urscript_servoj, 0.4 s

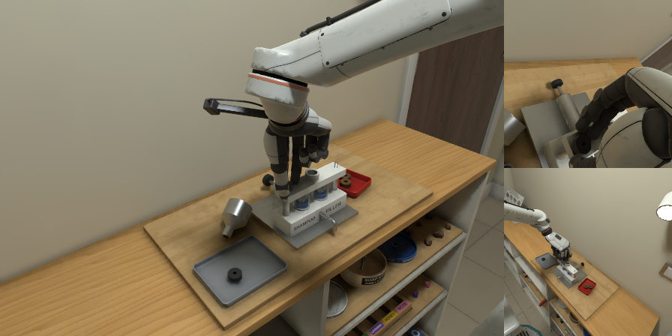R joints -23 3 115 -62 71 77, 556 79 146, -2 -1 -100, 61 -79 -1, 33, tips 21 39 176, 34 93 178, 9 94 178, -14 57 93, -31 57 83. Torso joints 504. Base. Camera 63 507 577, 70 -49 -52, -59 -81 -4
servoj([-0.4057, 0.0494, 2.0070, -1.0759, 1.2430, 1.3369])
rq_move(193)
set_thumb([0.021, 0.039, 0.176])
set_index([0.034, 0.093, 0.178])
set_middle([0.009, 0.094, 0.178])
set_ring([-0.014, 0.057, 0.093])
set_little([-0.031, 0.057, 0.083])
set_torso([0.504])
set_base([0.000, 0.000, 0.0000])

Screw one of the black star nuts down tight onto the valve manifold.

servoj([-0.2620, -0.1233, 2.1907, -0.7808, 0.6949, 0.8038])
rq_move(192)
set_thumb([0.021, 0.038, 0.177])
set_little([-0.030, 0.056, 0.085])
set_base([0.000, 0.000, 0.0001])
